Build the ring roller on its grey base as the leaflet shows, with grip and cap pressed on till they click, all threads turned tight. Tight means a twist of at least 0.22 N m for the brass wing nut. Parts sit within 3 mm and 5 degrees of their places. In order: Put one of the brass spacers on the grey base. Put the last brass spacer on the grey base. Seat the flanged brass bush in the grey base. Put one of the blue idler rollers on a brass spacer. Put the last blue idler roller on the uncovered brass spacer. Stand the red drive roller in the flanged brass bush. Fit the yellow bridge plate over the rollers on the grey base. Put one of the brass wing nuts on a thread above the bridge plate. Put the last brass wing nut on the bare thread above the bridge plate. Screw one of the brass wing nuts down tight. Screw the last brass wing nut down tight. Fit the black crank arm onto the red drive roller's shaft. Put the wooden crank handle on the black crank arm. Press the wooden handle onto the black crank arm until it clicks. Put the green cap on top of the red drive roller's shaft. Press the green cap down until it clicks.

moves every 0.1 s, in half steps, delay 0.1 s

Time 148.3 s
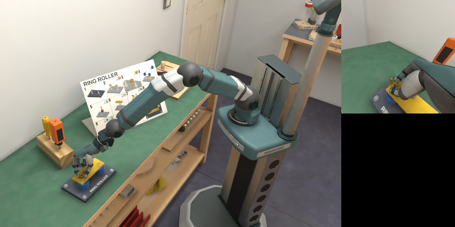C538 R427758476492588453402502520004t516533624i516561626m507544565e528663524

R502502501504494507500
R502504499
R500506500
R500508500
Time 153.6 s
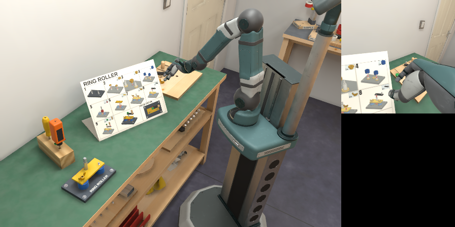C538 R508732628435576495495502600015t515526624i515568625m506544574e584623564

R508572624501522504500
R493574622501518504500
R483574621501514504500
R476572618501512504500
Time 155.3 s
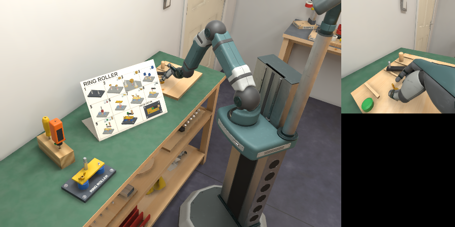C538 R504769681431572512520503598015t515526624i515568625m506544574e560655609

R502530499
R501518498
hold
R500502500
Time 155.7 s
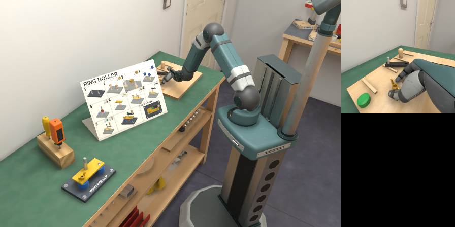C538 R504773681432572512520503598015t515526624i515568625m506544574e559659611

Rt500505500i500495500
hold
R500502500500500500500t500505500i500494500
Rt500504500i501494500
Rt500504500i501494500
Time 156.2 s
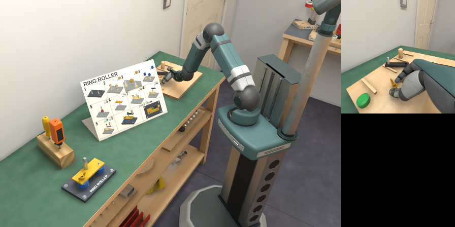C538 R504773681432572512520503598009t515530624i515564626m506544574e559659611

Rt500504500i501494500
R498500499t500502499i500496499
Rt500506498i500493497m500500498
Rt501510497i501489496m500500497
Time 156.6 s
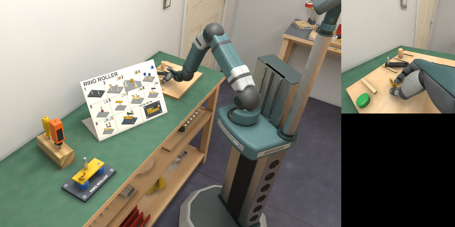C538 R504773681432572512520503598005t515532625i516561626m506544574e559659611

Rt501508498i501493498
Rt501504499i501497499m500500497
Rm500500497
Rm500500497
R501500502i500496499m500500497
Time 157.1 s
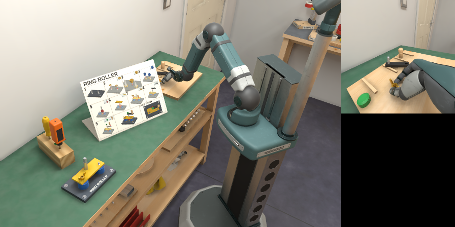C538 R504774681432572512519503598005t515532624i516561626m507544569e559659611

hold
hold
hold
R505484495
R509464487
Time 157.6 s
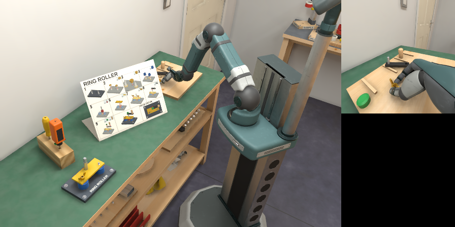C538 R504773681432572512520503598005t515532624i516561626m507544567e559659611

R522444467
R537430446
R550422431i501495499
R553418420500500500500t500506498i501494498m500500499
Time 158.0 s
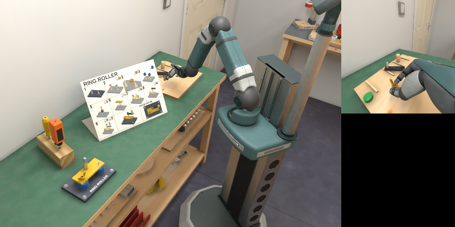C538 R511760673432572512520502598005t515532624i515561626m507544567e564648604

R547418411t500507498i501493498m500500498
R534418404500496500500t501508498i501492498m500500497
R510422398500490500500t501509497i501491497
R486428394498484499500t501510497i501490497m500501498
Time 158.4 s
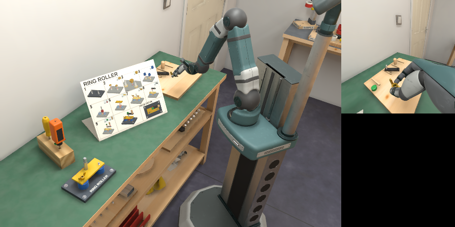C538 R520742653431572511518502598004t515533624i516560626m507544565e575631585

R461438392498478499500
R441446394500472500500
R428454395500470500500
R424460392498468501500
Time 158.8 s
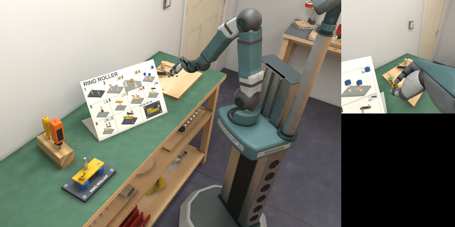C538 R512729631431572500501502600004t515533624i516560626m507545563e584623565

R424466388498468501500
R430472384498466501500
R432480379498466501500
R436484376498466501500
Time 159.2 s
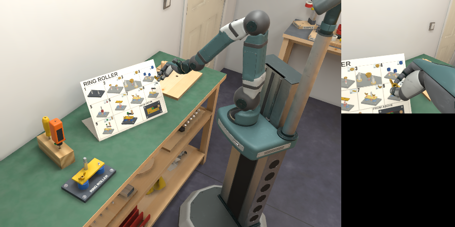C538 R497723607433572483478502598004t515533624i516560626m507545563e590621556

R441490373500464500500
R444498370500464500500
R443508370498466501500
R441516373498466501500
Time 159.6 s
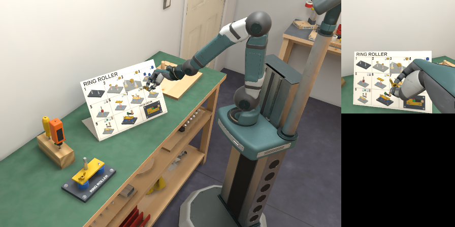C538 R486722581439573467454502589004t515533624i516560626m507545563e590621553

R440526375498468501500
R436532378498470501500
R434538379498470501500
R435542381499472502500
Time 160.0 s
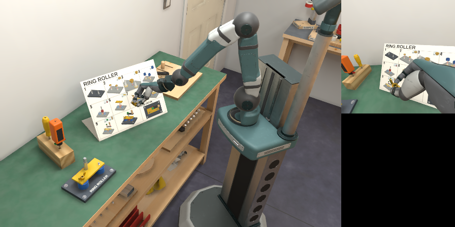C538 R473727556449573454435503576004t515533624i516560626m507545563e579623553

R436546385498474501500
R435548387498476501500
R433552390498478501500
R432556392498480501500
